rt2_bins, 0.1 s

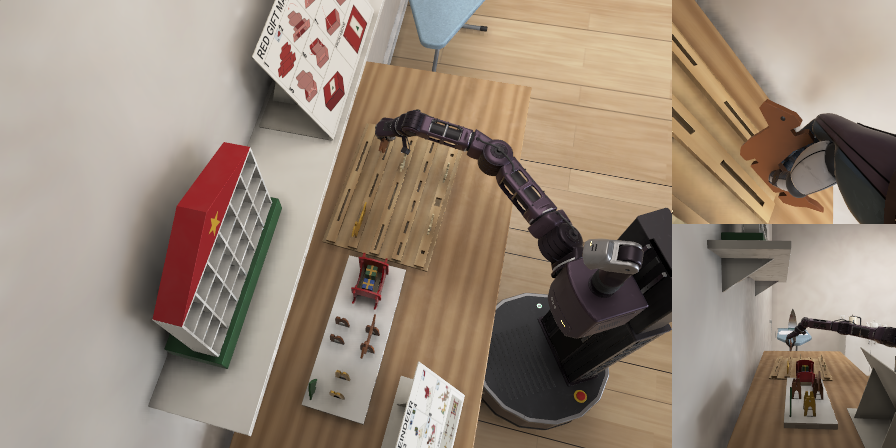R 402 -720 123, -15 -21 -97, 83 -56 0, 2, tips 12 31 104, 17 46 106, 4 45 104, -10 58 103, -23 59 92. Base. Camera 731 318 1794, -4 -43 -90, -96 27 -8

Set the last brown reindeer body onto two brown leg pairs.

0 128 128 128 128 128 128 255 128 128 128 128 128 128 128 128 128 128 128 128 128 128 128 129 129 128
